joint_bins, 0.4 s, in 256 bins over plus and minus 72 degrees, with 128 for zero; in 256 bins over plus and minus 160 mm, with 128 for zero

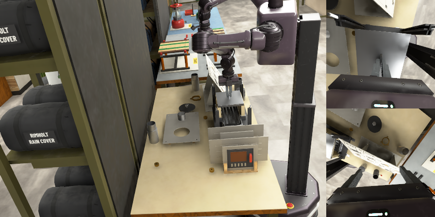R joints 131 49 -133 101 -76 24 87, 491 -301 390, 0 0 -100, 74 -67 0, 110. L joints 93 13 -117 119 -65 -10 118, 297 27 198, 0 0 -100, -97 -26 0, 6. Torso joints 837. Base. Camera 18 1668 1061, 35 -80 -48, -94 -33 -14

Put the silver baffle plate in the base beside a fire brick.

128 128 128 128 128 128 128 255 126 127 127 126 129 127 127 59 128 128 128 128
